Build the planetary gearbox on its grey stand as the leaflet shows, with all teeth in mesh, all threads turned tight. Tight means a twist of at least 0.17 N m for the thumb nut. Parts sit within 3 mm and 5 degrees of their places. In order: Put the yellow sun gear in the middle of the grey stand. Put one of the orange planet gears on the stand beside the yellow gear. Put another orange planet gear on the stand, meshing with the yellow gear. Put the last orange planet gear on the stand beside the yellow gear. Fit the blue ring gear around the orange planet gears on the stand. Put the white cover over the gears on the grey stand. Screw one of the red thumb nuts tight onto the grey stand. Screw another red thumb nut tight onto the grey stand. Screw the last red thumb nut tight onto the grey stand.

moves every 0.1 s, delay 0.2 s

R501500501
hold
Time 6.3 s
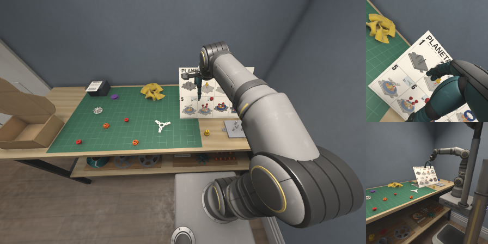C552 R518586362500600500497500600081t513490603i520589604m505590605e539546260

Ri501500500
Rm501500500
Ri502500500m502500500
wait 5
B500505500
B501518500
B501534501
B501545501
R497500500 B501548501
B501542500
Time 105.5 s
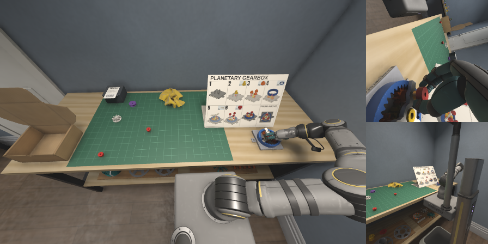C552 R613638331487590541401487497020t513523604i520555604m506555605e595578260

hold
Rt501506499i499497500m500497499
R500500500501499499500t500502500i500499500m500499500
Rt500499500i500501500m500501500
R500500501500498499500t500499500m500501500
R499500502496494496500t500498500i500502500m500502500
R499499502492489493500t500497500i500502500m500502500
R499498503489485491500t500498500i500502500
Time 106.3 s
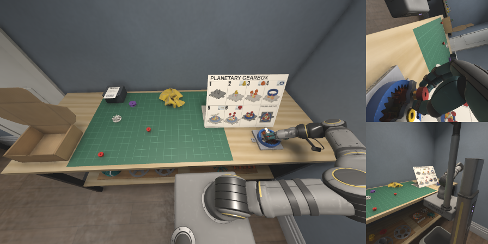C552 R613638331487591540401489494023t513521605i520557605m506557605e595578261

R499498503488484490500t500498500i500501500m500502500e501503521
R499499503487483490500i500501500
R499499502487483491500
R498499503487483492500i500501501
R498499503487483493500t500503500i500499501m499497500
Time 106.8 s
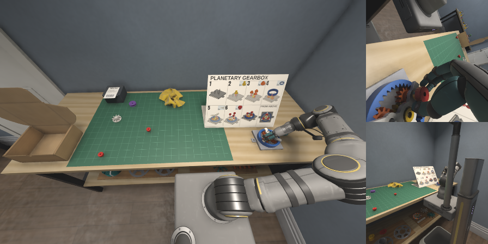C552 R613638331493598521404500471028t512519604i520559605m506560605e595578270

R498498503487483494500t500506500i500496500m499495500
R499498502487483495500i500494500m500495500
R499499502491488496500t500502500i500494500m500495500
Rt500499500i500495500m500495500
Rt500503499i499498499m500499499
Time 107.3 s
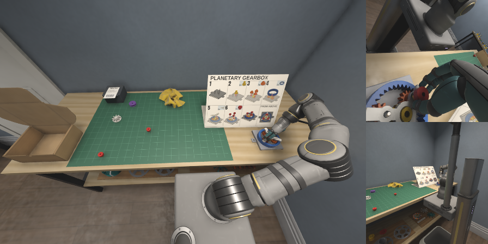C552 R613638331499600501415500448021t513522605i520555606m505555606e593580281

Rt500508498i499497499m500498499
Rt501513497i499496498m500497498
R500500500500501500500i499494498m500496498
R500500500500506500500t500512497m500495498
R500499500500514500500
R500499500500533500500
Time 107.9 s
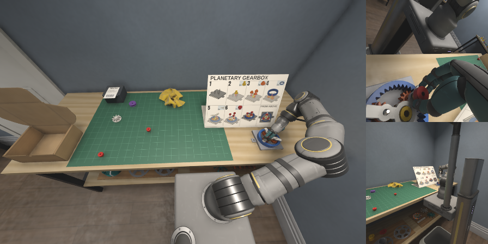C552 R613638331500600500414500449018t513523604i520554605m505554605e593580282

R500500500500551500500e500487472
R500500500500563501500
R500499500500568501500
R500499500500569501500e480467457
R500499500500569501500
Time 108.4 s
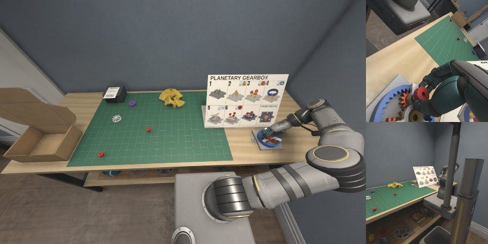C552 R613638331500600500402500518018t511523604i520554605m506554605e592574269

R500499500500569500500t503511497e460459470
R499499501500569500500
R499500501500569500500e445459492
R499500500500568500500
R500500500500568500500
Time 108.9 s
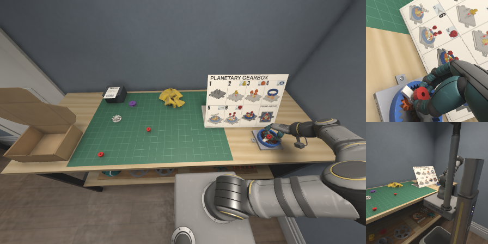C552 R613638332500600500468500595019t512523604i520554605m506554605e575557258

R500500500500566500500
R499500500500553500500
R499500500500539499500
R499500500500529500500
R499500501500525500500
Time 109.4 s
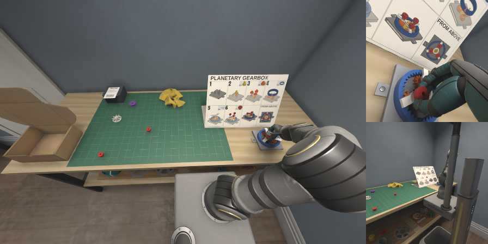C552 R613638331499600500554500584018t512523604i520554605m506554605e553547265

R499500501500523500500
R499500501499523500500
R499500501499525500500
R499500501499526500500
R499499501499527499500
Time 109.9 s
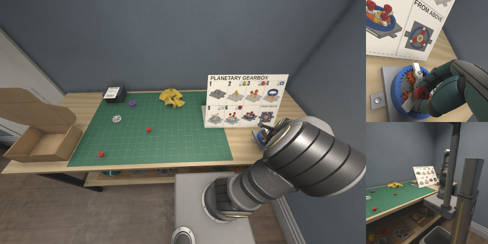C552 R613638331499600500581501558018t512524604i520555605m506555605e548547269

R500500501499527499500
R500500501499532499500t504510498m499493498e516503502
R500500501499545500500
R500499501500558500500e550515509
R500499502500566499500
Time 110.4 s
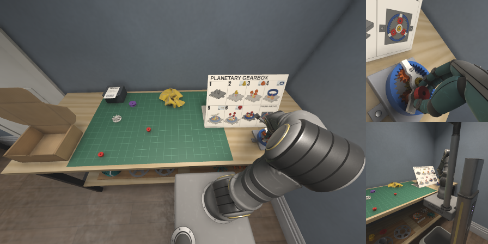C552 R613638331499600500599501514018t513524604i520555605m505554605e552547270

R500499502499568499500e562531524
R500500502498569500500
R500500501498569500500
R500500501498569500500
R500500501498563500500
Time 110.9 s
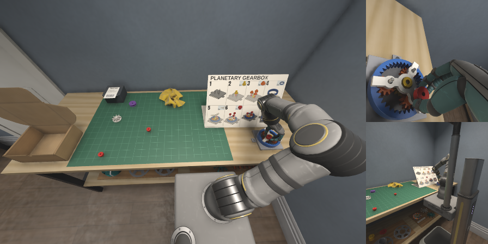C552 R613638331499600501563501423018t513523605i520554605m505554605e575560280

R500500501499549500500
R500500501499533500500t501507498i500496499m500497499
R500500500499519501500t500501500i500499500m500499500
R500500500499501501500t500499500i500501500m500501500
R500500501500473500500t501499500i500502500m500502500
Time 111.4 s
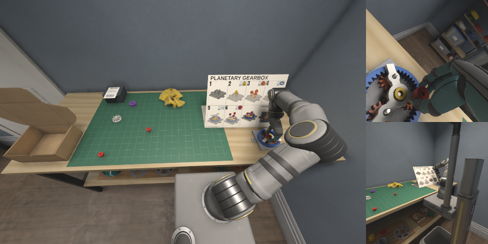C552 R613638331500600500499500400019t512523605i520555605m505554605e582569288

R500500501500449500500t501498500i500502500m500502500
R500499500500436500500t500497500i500503500m500503500
R500499500500432500500t500496500i500504500m500504500e481471465
R500499500500432500500i500503500
R499499500500432499500t500499500
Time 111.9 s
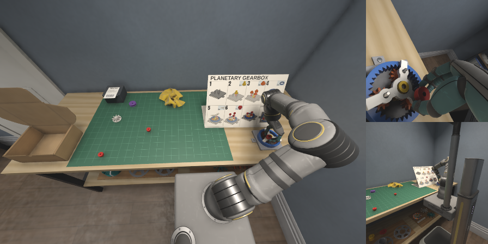C552 R613638331500600501563501422026t513519605i520559605m505558606e577561280

R499499500500432499500m501501500
R499500500500432500500
R499501500499431500500
R499502500500432500500e490498457
R499501501501433500500
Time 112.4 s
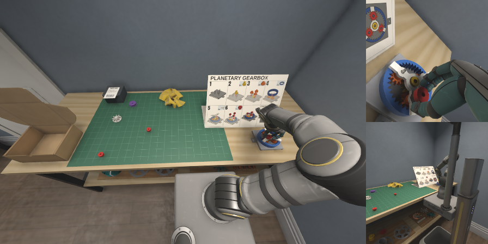C552 R613638331499600500599501515029t513518605i520560605m505560606e562550263

R501498501502434500500
R503496502502435500500
R503497501501435500500
R502500501501434501500
R500502501500432501500e546575493
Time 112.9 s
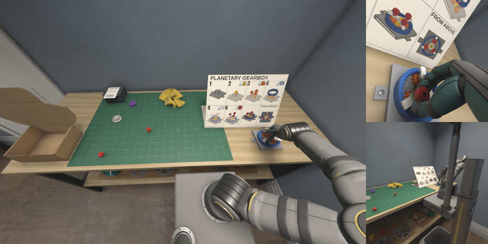C552 R613638332500600499540500592029t513518605i520560605m505560606e581570235

R499502501500431501500e534544519
R499501501500430500500e525515538
R499500501501430500500e520502549
R500500502501431500500e517499558
R499499502501431500500e514502563
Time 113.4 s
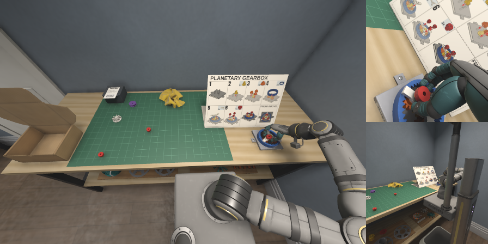C552 R613638331500600499441501581029t513518605i520560605m506560606e597589242

R500499501500431500500e506498565
R499500501500431500500e499494567
R500499501500431499500e491489564
R500499501500431499500e487489556
R500498500500436499500t500504500i500496500m500496500
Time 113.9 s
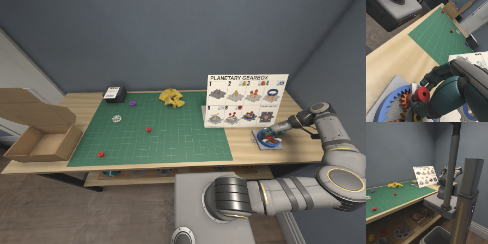C552 R613638331499600501401499489029t513518605i520560605m506560606e600588270

R500498500499455499500t500506500i500494500m500494500e490494527
R500499500499475499500t500506500m500494500
Rt500501500i500494500m500494500
Ri499499500
R500500500500499499500t500505499i499497499m500498499
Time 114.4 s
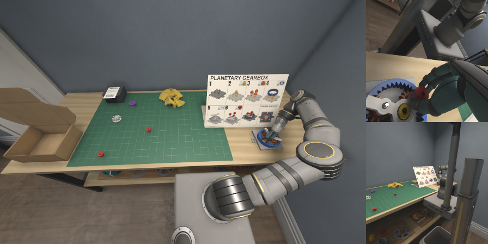C552 R613638331499600500426499433021t513522605i521555606m505555606e596585282

Rt500511497i499496498m500497497
Rt500514496i499494498m500496497
R500500500500505500500t500512497m500495498
R500500500500526500500
R500500500500548500500t501511497
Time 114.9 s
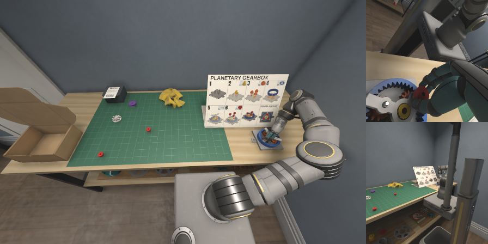C552 R613638331500600500425500433019t513523604i520554605m506554605e596585281

R500500500500562500500e504490465
R500499500500567500500
R500499500500569501500
R500499500500569501500e486472448
R500499500500569501500
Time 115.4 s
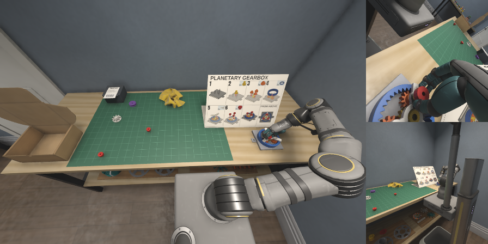C552 R613638331501600500401501513019t512523604i520554605m506554605e597581267

R499500500500569501500
R499500500501569500500e458457467
R499499500501569500500
R499499501500569500500
R499500500500569500500
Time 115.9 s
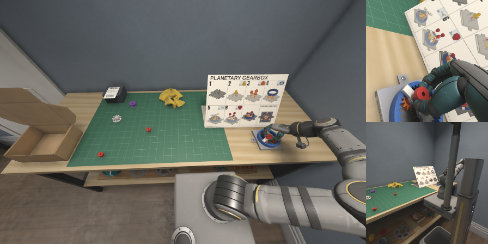C552 R613638332500600500462500592019t512523604i520554605m506554605e582564250

R499500500500569500500t504512497
R499502500499565500500
R499501500500553500500
R499500500500539499500
R499500500500530499500
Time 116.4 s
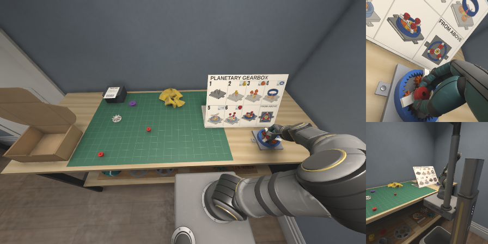C552 R613638331499600500556501583019t512523604i520554605m506554605e555548263

R499500501500526500500
R498500501500526500500
R498500501499530500500
R499500501499535499500
R500500501499538499500t503510497m499493497e515503503
